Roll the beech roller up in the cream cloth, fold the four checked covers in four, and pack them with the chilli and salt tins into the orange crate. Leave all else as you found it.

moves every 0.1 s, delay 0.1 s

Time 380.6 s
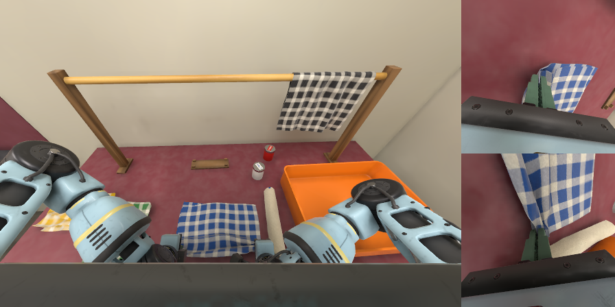C545 R521658287500586550500450586003e587590293 L452657286495592538502462592003e398567298 E500545

L500501499499500500500
L500500500
hold
hold
hold
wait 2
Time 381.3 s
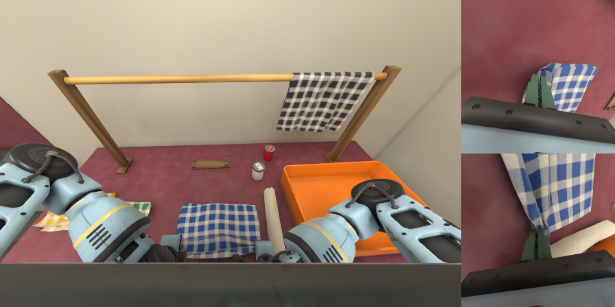C545 R521658286500586550500450586003e587590293 L452657286495593538501462593003e397567298 E500545

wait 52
R500499499500500500521 L500500500500500500521e497503498
L500499500e493505496
R500498498498500500500 L500499498498500500500e492504495
R500497497496500500500 L500498496496500500500e491502495
R501496495493500500500 L500496495493500500500e491499495
R500495493491500500500 L499494494491500500500e490496495
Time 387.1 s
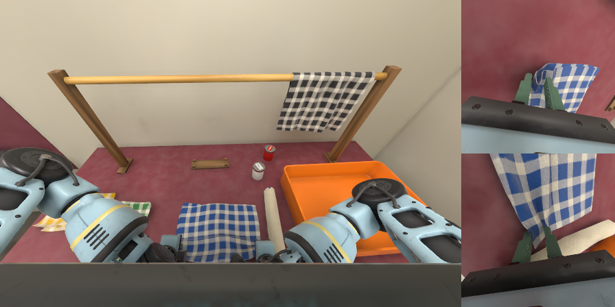C545 R521657285500588548500452588024e587590293 L452656285495594535501465594024e394568296 E500545

R500489493489500500500 L500489493489500500500e487492494
R500484493488500500506 L500485493488500500505e485492491
R501483496489502500500 L501483498490501500500e485493490
R502484501491504500510 L502484504493504499510e486494492
R503482504490506501500 L502483509493506499500e489486495
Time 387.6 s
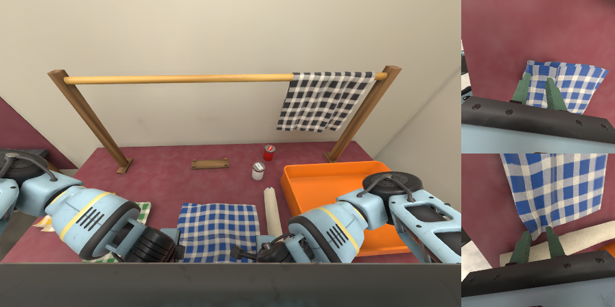C545 R521651282500595530501470595030e591584295 L452650282495599517502484599029e387565293 E500545

R504478505488508502509 L502480512492508498508e491477498
R505477506489510502500 L502478515493509498500
R505482505491511501506 L501482515494511499507
R506483506494513501500 L500483517497513500500
R507484506496514501506 L499485519498514500506
